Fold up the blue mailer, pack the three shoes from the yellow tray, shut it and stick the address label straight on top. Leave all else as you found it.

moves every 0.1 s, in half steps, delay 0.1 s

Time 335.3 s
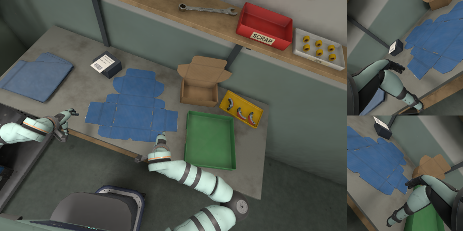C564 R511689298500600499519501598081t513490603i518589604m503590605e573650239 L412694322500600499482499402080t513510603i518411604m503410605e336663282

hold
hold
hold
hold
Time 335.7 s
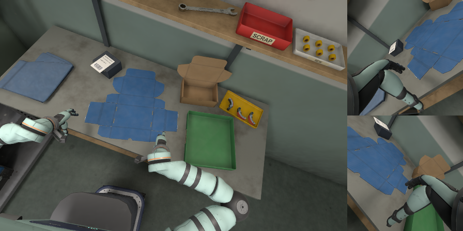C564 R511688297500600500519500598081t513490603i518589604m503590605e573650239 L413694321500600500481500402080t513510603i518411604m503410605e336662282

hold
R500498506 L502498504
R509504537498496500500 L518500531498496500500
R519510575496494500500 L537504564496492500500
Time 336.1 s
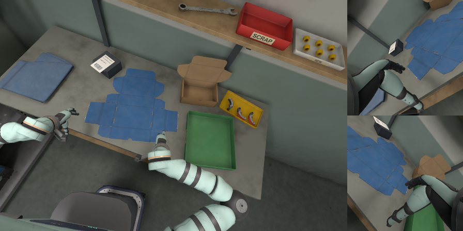C564 R512689303500600498517502599081t513490603i518589604m503590605e572651240 L415694326500600499484499401080t513510603i518411604m503410605e338663284

R525516594496494500500 L546506581494492500500
R525516600496492500500 L548506583494492500500
R523514599496492500500 L548506581494490500500
R521514595498494500500 L544506577496490500500
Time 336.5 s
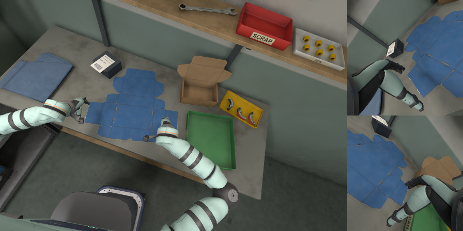C564 R517693322500600494512506599081t513490603i518589604m503590605e567657248 L424696342500600493489493401080t513510603i518411604m503410605e354666294

R521512593498492500500 L535518570496492500500
R523514593498492500500 L528534562496494500500
R520524589498494500500 L516556551496498500500
R516538579498496500500 L505568536496500500500
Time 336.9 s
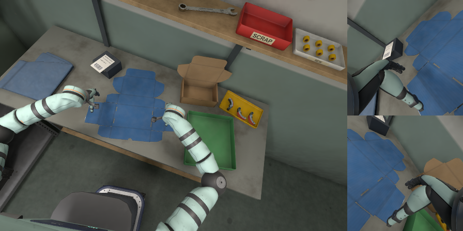C564 R523699345499600490507510599081t513490603i518589604m503590605e557660259 L431706357499599488494488401080t513510603i518411604m503410605e367669298

R506558562498498500500 L499546518
R501572542496498500500 L498514504
R499548518
R500514502
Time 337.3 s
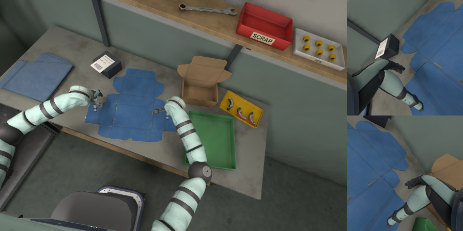C564 R524710353499599487506513599081t513490603i518589604m503590605e549666265 L431711359499599488494487401080t513510603i518411604m503410605e368671298

hold
hold
L500498498
hold
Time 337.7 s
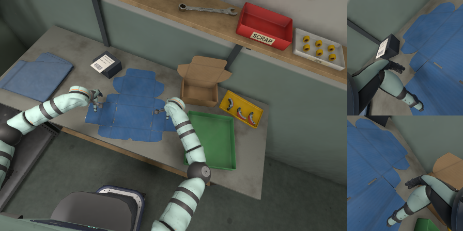C564 R524710353499599488506512599081t513490603i518589604m503590605e549666265 L431710358499599488494488401080t513510603i518411604m503410605e368671298

L500496498
R498494498 L500494496
hold
hold
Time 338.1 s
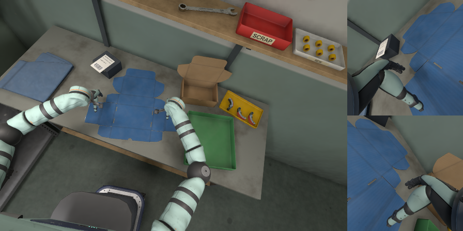C564 R524710353499599488506512599081t513490603i518589604m503590605e549666265 L431710358499599488494488401080t513510603i518411604m503410605e368671298

R500496496
hold
R502516496 L500516498
R502548496 L500548496
R502560496 L500560494
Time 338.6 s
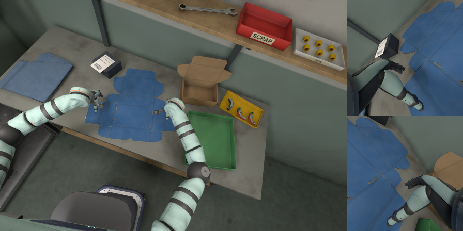C564 R524715352499599488506512599081t513490603i518589604m503590605e548668264 L431715358499599488494488401080t513510603i518411604m503410605e369674297

R500548494 L500548494
R499526490 L499528490
R499510482 L499508484
R499502480 L497502482
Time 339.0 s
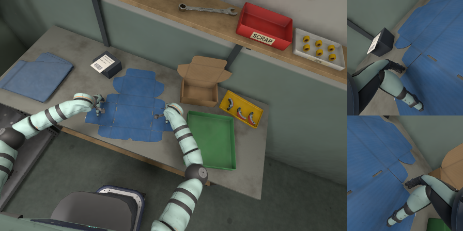C564 R524722350499599489506512599081t513490603i518589604m503592604e548672263 L431722356499599489494489401080t513510603i518411604m503407604e368677295

Rm500497501 L497502488m500503501
Lm500504501
Rm500496501 Lm500505502
Rm500495501 Lm500506502
Lm500507502 B497503497
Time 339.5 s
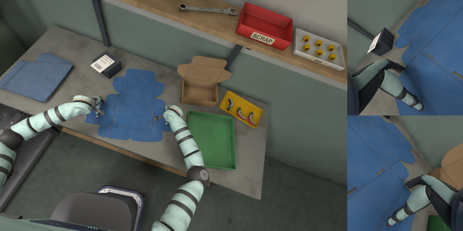C564 R524722350499599489506511599081t513490603i518589604m504592605e549672262 L431722355499599489494489401080t513510603i518411604m503407604e368678295

L500502498 B491513489
Rm499494502 Lm501508502 B483526478
Rm499492503 B476537470
Rm499490503 Lm501509502 B472542466
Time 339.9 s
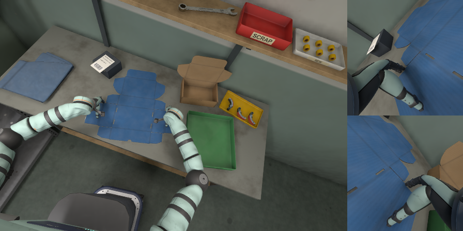C564 R523723343498599489510511599081t513490603i518589604m503595604e542672251 L430722353498599489489489401080t513510603i518411604m503407605e362678294

Rm500489502 Lm500510502 B473541467
B477534473
Rm501499500 B485522482
Rm501504499 B494509492
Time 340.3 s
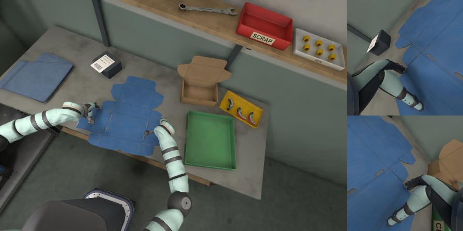C564 R514722326498599488520512597081t513490603i518589604m503584606e528672236 L423722345498599489480489403080t513510603i518411604m504413606e354678294

Rm500505499 Lm499503500
Rm500505499
Rm499506500 Lm501500500
Lm502498501
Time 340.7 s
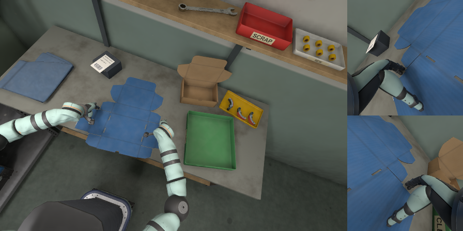C564 R516722326497599489520511597081t513489603i518589604m505586605e528672236 L425722346497599489480489403080t513510603i518411604m502416605e354678294

Rm498506500 Lm502497501
Lm502497501
Lm501497500
Rm500504499 Lm501496500
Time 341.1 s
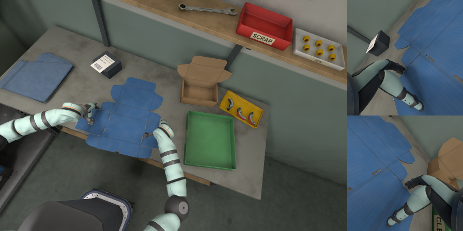C564 R516722326498599489520511597081t513489603i518589604m503589605e528672236 L424722345497599489480489403080t513510603i518411604m504414606e354678294

hold
R496498494500502500500 L498498498500502500500m501495500
R480498469500506500500m500503500 L487500489500506500500m501494500
R466500442498510500500 L476500478498510500500
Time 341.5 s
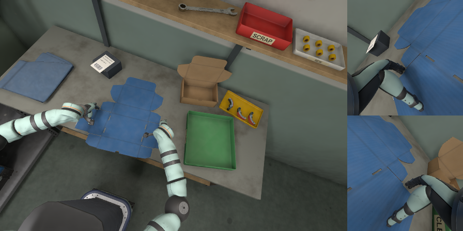C564 R514722324498599489522511597081t513489603i518589604m503594604e530673234 L424722345497599490478490403080t513511603i518411604m505410606e352678294

R457500431498514500500m500498501 L468500472496514500500m499497500
R455500429498514500500m501496501 L466502470496514500500
R457500431498514500500m501494501 L468502472496514500500m498503500
R461502435496512502500m501494501 L472502474496512500500m498505501
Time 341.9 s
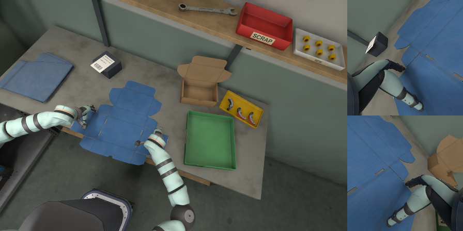C564 R506722311497599490531510595081t513489603i518589604m503594604e535675226 L418722340496599490469489405080t513511603i518411604m505404605e343678291

R468502446496508502500 L476502472496508500500m499506501
R479492459m500494502 L482494473m499507501
R491460481496502500500m500494502 L491460485m499507501
R498432498m500498501 L500432498m500504501
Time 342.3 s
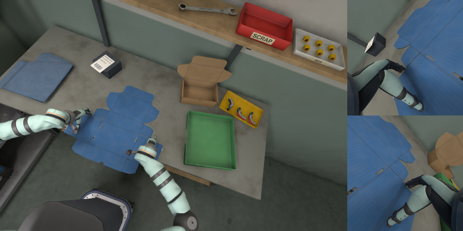C564 R501719301496599489536512593081t513489603i518589604m504588606e537674223 L414719335496599489464488407080t513511603i518411604m503411605e337676290

R500450500m500501499 L500450502m501500500
R500480498m500502499 L500480500
hold
Lm500499500
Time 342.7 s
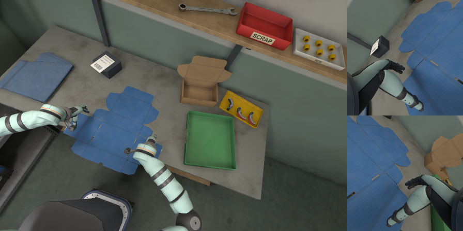C564 R501713302496599488536512593081t513489603i518589604m504589605e538670224 L414713335496599488465487407080t513510603i518411604m504411605e338673292

R500496500502502504500 L502498494502504500500
R507492510505506518500 L511500479504518500500
R513488519508508530500 L520502465506530500500
R518486521508510533500 L525502456506534500500
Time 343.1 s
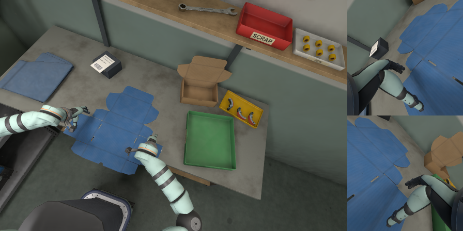C564 R502712304484598492538514592081t513489603i518589604m504589605e539671222 L416713332495599492453490412080t513511603i518411604m504411605e337674291

R518486521509510535500 L527502456506536500500
R516484523511510535500 L527502456506536500500
R516486523511512535500 L525504456504536500500
R518486521511512535500 L523504456504536498500
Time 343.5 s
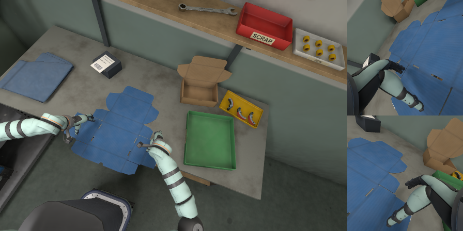C564 R505709309461592499540518590081t513489603i518589604m504589605e540673218 L421714323493600497434493425080t513511603i518411604m504411605e337676290

R518486521508510533500 L525502458506536498500
R516486521508510533500 L525502458506534500500
R516488521511512535500 L525502456506534500500
R516488521511512535500 L523504456506536500500
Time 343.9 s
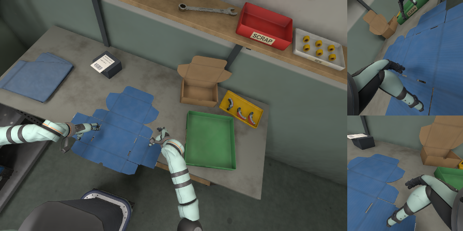C564 R508706315436576511542523588081t513489603i518589604m504589605e539676216 L428716313494600504414497448080t513511603i518411604m504411605e337678289

R516490521508512533500 L523504458506536500500
R512498525508512533500 L523502458504536498500
R510506531510512533500 L525502456504536498500
R505518536510514533500 L525502456506536500500
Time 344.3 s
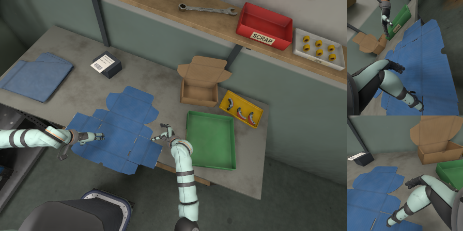C564 R511705321422559520543528586081t513489603i518589604m504589605e536682218 L433717306496600509404499470080t513511603i518411604m504411605e339680289

R501530540508518533500 L523502458506534500500
R501534542508518531500 L523502458506534500500
R501532542510518531500 L523502458506536500500
R499532544508518531500 L523504458504536500500
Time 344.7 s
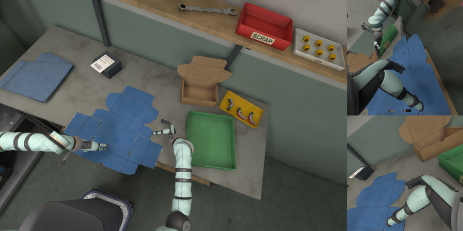C564 R512711330413536533545533583081t513489603i518589604m504589605e527689223 L438718297499599515400500497080t513511603i518411604m504411605e343681290

R499530538508516530500 L521506460504532498500
R498516522505510518500 L514518473504522498500
L507530485502512500500
L501538492
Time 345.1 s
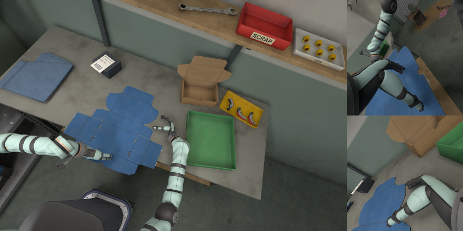C564 R512716337411518543547538580081t513489603i518589604m504589605e520692228 L443722290503598518402500518080t513511603i518411604m504411605e346684289

R498496496 L500538496
L498524498
hold
hold
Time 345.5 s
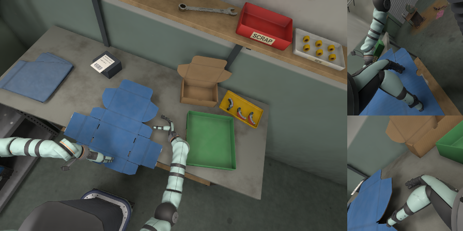C564 R512716337412519543547538580081t513489603i518589604m504589605e520692228 L443728290504598517402500518080t513511603i518411604m504410605e346687287

hold
hold
hold
R498496496
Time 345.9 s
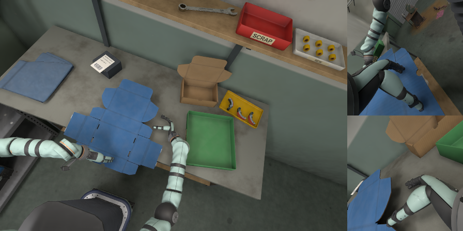C564 R512716337412519543547538580081t513489603i518589604m504589605e520692228 L442728290504598517402500518080t513511603i518411604m504410605e346687287

hold
hold
R492496501
R463496511 Lm499501500
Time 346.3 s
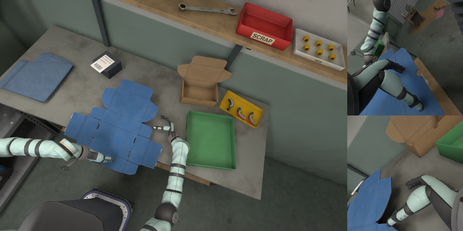C564 R510716338412519543547538580081t513489603i518589604m504589605e520692228 L443728290503598517402500518080t513511603i518411604m504410605e346687287

R431496521
R418496528
R422496526 L498494500
R451494515 L500474506
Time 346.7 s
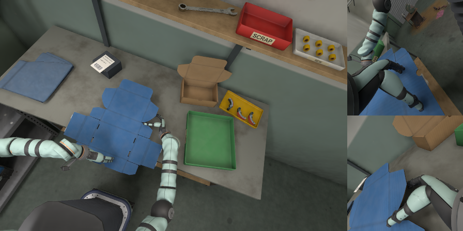C564 R496716343412519543547538580081t513489603i518589604m504589605e515694232 L442728290504598517402500518080t513511603i518411604m503410605e346687287

L505454514502500500500
L509456519508500499500
L514468527516500497500m501500500
R500496496 L517482537524500494500
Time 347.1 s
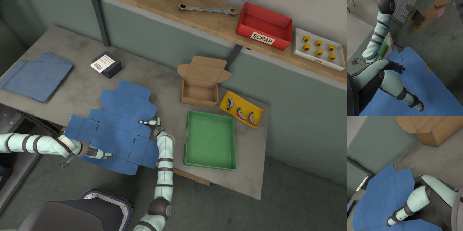C564 R494716344412519543547538580081t513489603i518589604m504589605e514694232 L445720295505597523402500518080t513511603i518411604m503411605e347682291

L519492543532500494500
L519496545534500496500e516520493
L519496545534500494500
L519496543534500494500
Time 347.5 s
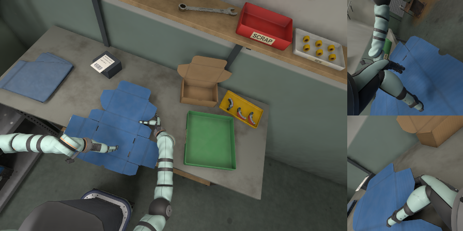C564 R494716344412519543547538580081t513489603i518589604m504589605e514694232 L450719307509587548402500519080t513511603i518411604m504411605e350685290

L519500543534500494500
L516508535528500496500
L512518527520500497500
L507528518512500497500
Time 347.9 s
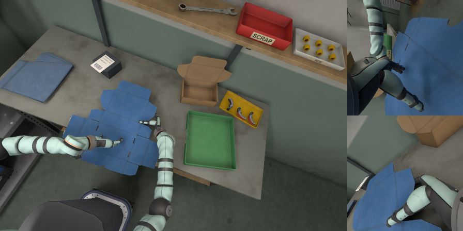C564 R494716344412519543547538580081t513489603i518589604m504589605e514694232 L453721315512577563402500519080t513511603i518411604m504411605e353689288

L503532508
L498524504
hold
Li503502501
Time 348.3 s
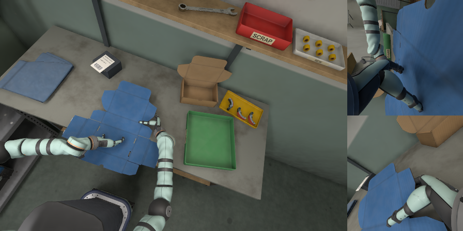C564 R494716343412519543547538580081t513489603i518590604m504589605e514694232 L453724315513576564402501519080t511511603i514409603m504411605e353691286

Lt502500500i503503501
R496492496500498498500
R486468479504488496500 L498508502t503500500i504504502
R477444460510480495500
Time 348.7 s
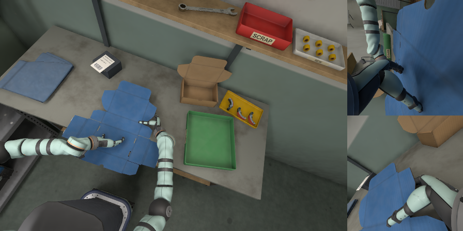C564 R492711340410520538543535583081t513489603i518590604m504589605e516693231 L454724315513576564402501519080t511511603i514409603m504411605e353691286

R474438442512476495500 Lt504499501i505505502
R475442432512476495500i500497501
R471452424514482495500i500495502 Lt504498501i506505502
R466460420514488497500 Lt504498501
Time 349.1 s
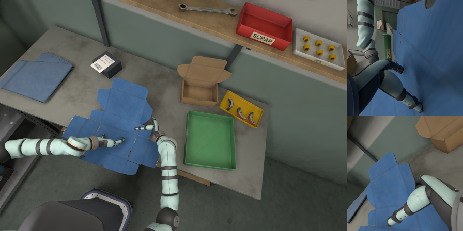C564 R486700325406520527532525591081t513489603i518594602m504590605e524695220 L454724315514576564402502519080t512511603i515410603m504411605e353691286

R466468416512492497500i500492503 Li506505502
R466476414508494499500i499492503 Lt504498501i507506502
R468486414500496502500 Lt504498501
R470494420494498502500i499495502 Li507506502
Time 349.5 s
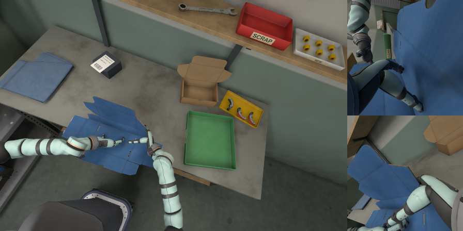C564 R481696309406520526530521593081t513489603i518588605m504591605e530697204 L454724315514576564402502519080t512511603i515410603m504411605e353691286

R473504430490498503500m499498501 Lt504498501i508506502
R478510441490498505500 Li508507503
R488506467i500503499m500495501 Lt504498501
R495500488498498502500i500504499m500494501 Li508508502
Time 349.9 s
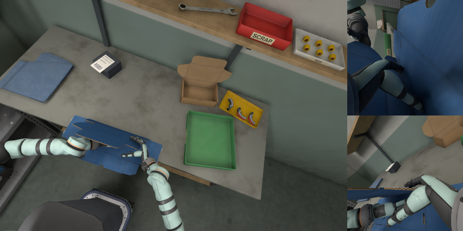C564 R477698297405520525530527592081t513489603i517585605m503593605e532697195 L454724316514576564402502519080t513511603i516410604m504411605e353691286

R498498498498498500500m500493501 Li508508502
Li508508502
Ri500501500m500493502 Lt504497501i508509503
hold
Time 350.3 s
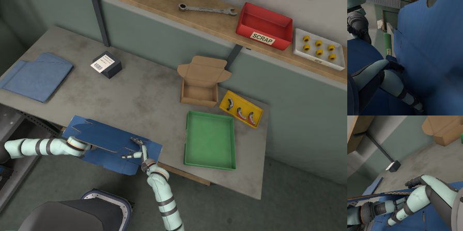C564 R477698296405520524529527592081t513489603i518588604m503591605e533697195 L454723316514576564402502519080t513511603i517409603m504411605e353691286

Li508511503
Rm500494501 Li508512503
Lt503497501i508513503
R498496506 Li507514503
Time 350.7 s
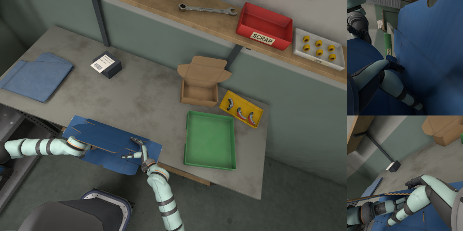C564 R477698296405520524529527592081t513489603i518589604m503590606e533697195 L454723316514576564402502519080t514511603i518410604m504411605e353691286

R506490534506500498500 Li507515503
R517486565512500497500m500495500 Lt503496501i507516504
R522492581510500497500m500498500 Li507517504
R524502585 Lt502496501
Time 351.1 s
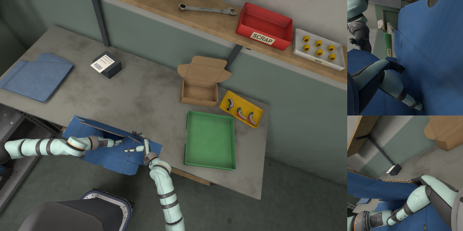C564 R481696310405520525529521593081t513489603i518589604m504585606e531696204 L454723315514576564402503519080t514511603i518411604m504411605e353691286

R526514582498502500500m500501500 Li507516503
R523520575492502503500m500503499
R513512547m500504499 Lt502495501
L494514500
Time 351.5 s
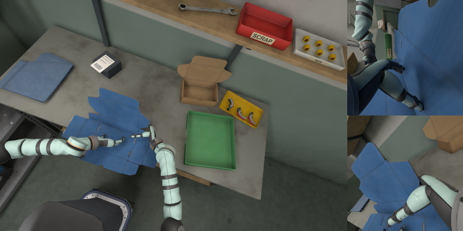C564 R485700323405519524529525593081t513489603i518589604m503588605e526695217 L454723316514576564402503519080t513510603i518411604m504411605e353691286

R500498502m500502500 Lt502495501
Lt502495501
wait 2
Lt503499500
hold
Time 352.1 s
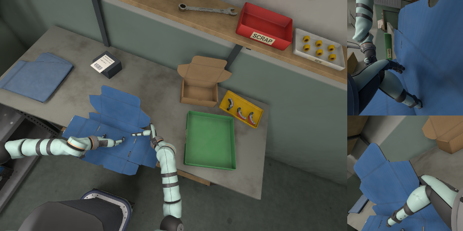C564 R485700323405520525529525592081t513489603i518589604m503590605e526695217 L454723315514576564402503518080t512507604i518411604m504411605e353691286

R506498498
R539500487
R575504477
R584512472498500496500 Lt504498500
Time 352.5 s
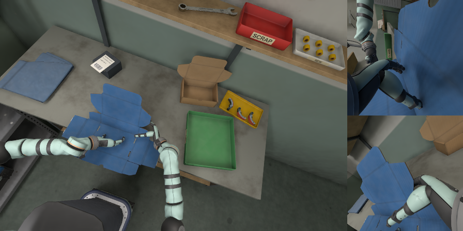C564 R496701319405520525530525592081t513489603i518589604m503590605e528694214 L454723315514576564402503518080t513507603i518411604m504411605e353691286

R572522471497502492500
R540546469493508484500
R504570470490510479500
R480568477491504483500
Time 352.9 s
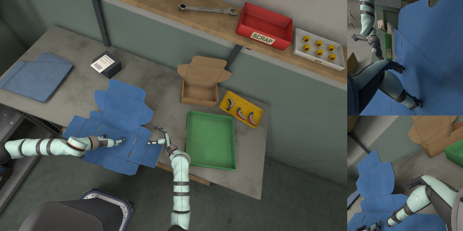C564 R503713313410532528537526589081t513489603i518589604m503590605e531695206 L454723315514576564402503518080t513507603i518411604m504411605e353691286

R467550484495498490500
R457524485500490500500
R453500481503486508500
R460484467503490508500 Lt504498501
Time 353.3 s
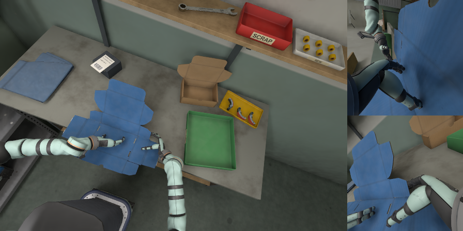C564 R494717309408531522531526592081t513489603i518590604m503590605e529698204 L454723315514576564402503519080t513507603i518411604m504411605e353691286

R463476455
R455474457e507502463 Lt505498501
R444476468
R437484486
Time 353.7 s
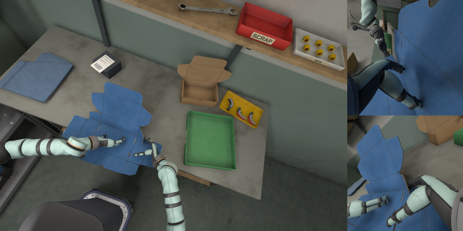C564 R486713301407531522530526592081t513489603i517592603m503590605e531698197 L454723315514576564402503519080t513507603i518412604m504411605e353691286

R434494503i501496501
R439504520
R448514532i501497501
R461520539 Li506516504
